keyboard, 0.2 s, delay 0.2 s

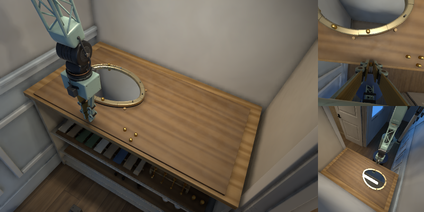R -237 755 615, 0 100 1, 87 0 -49, 15. Base. Camera 817, 8 73 68, 99 -10 0

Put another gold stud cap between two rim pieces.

> d27 r7 w37 x7
